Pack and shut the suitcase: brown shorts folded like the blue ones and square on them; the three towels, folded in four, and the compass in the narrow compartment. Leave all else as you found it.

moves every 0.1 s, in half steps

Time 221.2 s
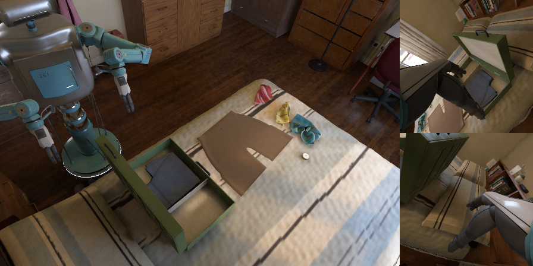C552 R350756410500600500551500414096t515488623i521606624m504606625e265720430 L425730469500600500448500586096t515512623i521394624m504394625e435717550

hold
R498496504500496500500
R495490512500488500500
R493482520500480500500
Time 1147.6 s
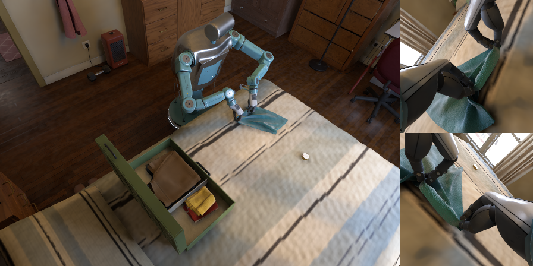C552 R591843549501600499575498434001t514537624i520553626m504552625e504805542 L618842571501600499477501597000t515462625i524450626m505449624e650790661

R465506480 L465512482502482500500e480510459
R465504480 L467512482502482500500
R471504485500502502500 L473508485502484500500
R481502489 L479508489502488500500
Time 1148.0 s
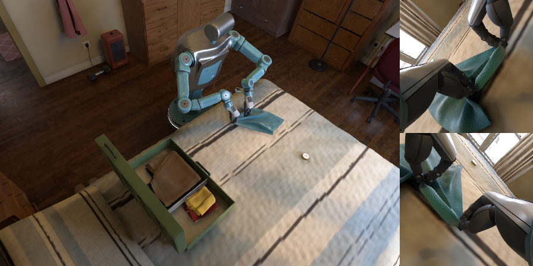C552 R584844546500600500575500434001t514537624i520553626m504552625e496805540 L612844568500600500465500594000t515462625i524450626m505448624e645793653

R490502494 L488504495500494500500
hold
L500500500
hold
Lt502479492
Lt501488495i497506497m500497499
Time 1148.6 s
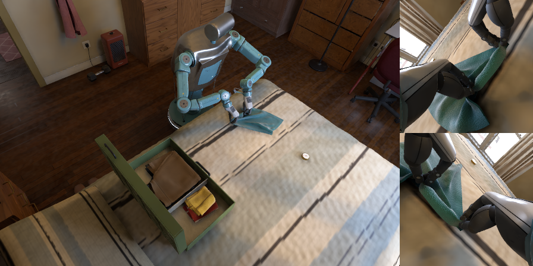C552 R584844545500600500575500434001t514537624i520553626m504552625e495804540 L611845568500600500464500593000t515462625i524450626m505448624e644794651

Lt500505499i498491501m499488501
Lt500518500i498479500m500484501
Lt502520500i498478499m500480501
L502498500i499482499m500487500
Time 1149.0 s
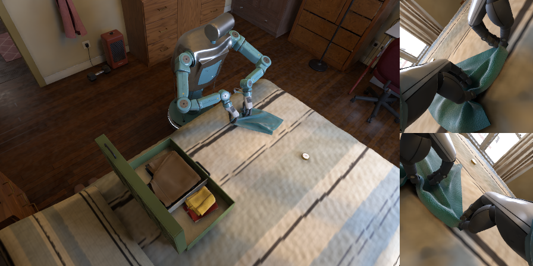C552 R584844545500600500575500434001t514537624i520553626m504552625e495804540 L611845568500600500464500593027t515475625i522433626m504432625e644794651

Lt500506499i499493499
L500498498t500501500i500498500
L500498498502500502500
hold
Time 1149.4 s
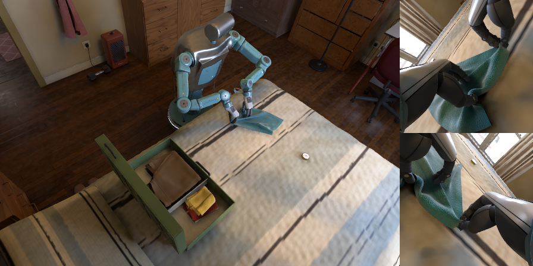C552 R584844545500600500575500434001t514537624i520553626m504552625e495804540 L611844567500600501464499593040t515481624i521425625m504425625e644793651

L500500500500500500500
hold
hold
hold
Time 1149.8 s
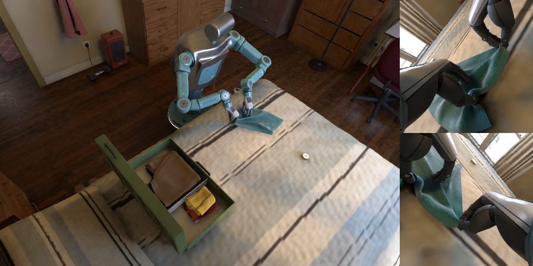C552 R584844545500600500575500434001t514537624i520553626m504552625e495804540 L611844567500600501464499593040t515480624i521425625m504425625e644793651

L500488502
L502476502500498500500
L504470502500496500500
L502470502500496500500
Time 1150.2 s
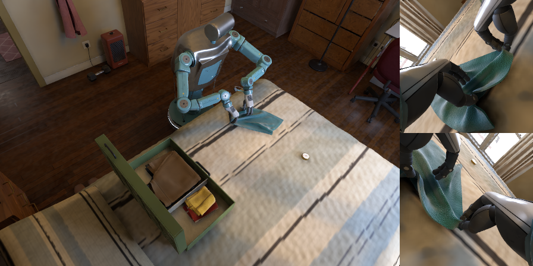C552 R584844545500600500575500434001t514537624i520553626m504552625e495804540 L611840568500600501462499593040t515480624i521425625m504425625e645792651

L502470502
L502472504498498500500
L502484502500498500500
L502494500
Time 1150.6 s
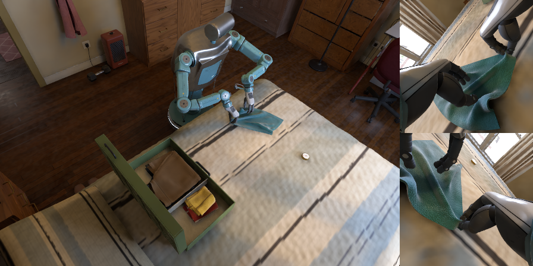C552 R584844545500600500575500434001t514537624i520553626m504552625e495804540 L612835568500600500461500592040t515480624i521425625m504425625e645790651

hold
hold
hold
R492500494 L502492504500496500500
R487500487 L504484510498492500500
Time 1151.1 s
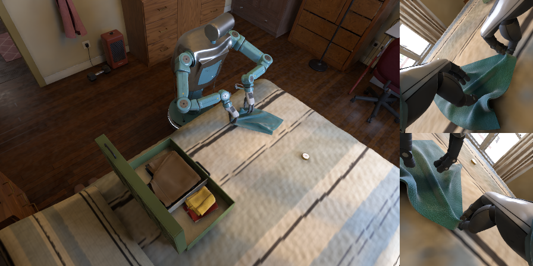C552 R583844545500600500575500434001t514537624i520553626m504552625e495804540 L612835569500600500460500592040t515480624i521425625m504425625e646789651

R479500483502502500500e474488493 L507474514498488500500
R473500479 L509470518500484500500
R471498475500502500500 L511466521500482500500e506480500
R471500477500502500500 L509468520502482500500
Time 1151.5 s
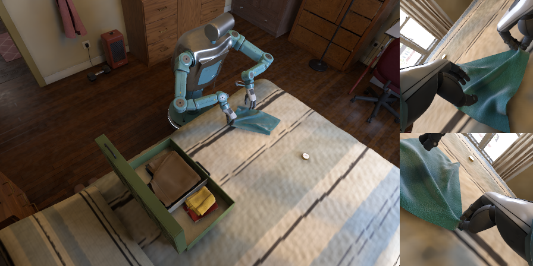C552 R578844541500600500574500433001t514537624i520553626m504552625e488802539 L614828572500600499450501587040t515480624i521425625m504425625e647787652

R471500475500504500500 L509474520502484500500
R471500473500504500500 L509482520500484498500
R469500472500504500500 L509486520500484498500
R469500474500504500500 L509488520500484500500
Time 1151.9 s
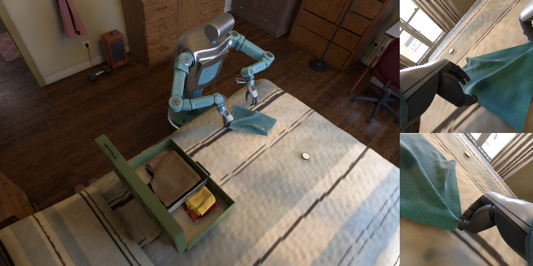C552 R572844535500600500573500431001t514537624i520553626m504552625e481800538 L616824577501600499440501580040t515480624i521425625m504425625e648785653

R475500479500504500500 L507492518500486500500
R483500483 L505496514502490500500
R490500492 L502498506502494500500
hold
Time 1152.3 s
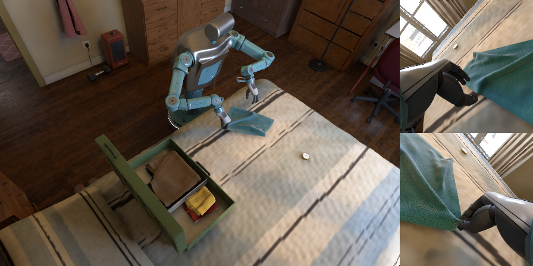C552 R568844532500600500571500430001t514537624i520553626m504552625e477799538 L617823580500600500434500575040t515480624i521425625m504425625e648785653

hold
hold
L492506502500496500500
L480512505498492500500
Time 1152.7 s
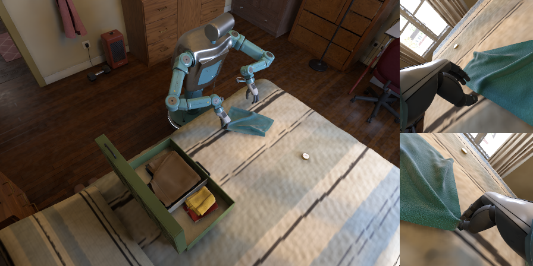C552 R568844532500600500571500430001t514537624i520553626m504552625e477799538 L616823580500600500433500574040t515480624i521425625m504425625e648785653

L468522506498488500500
L462526508500484500500
L460528508500482498500e476518467
L458530508500482498500e476508465
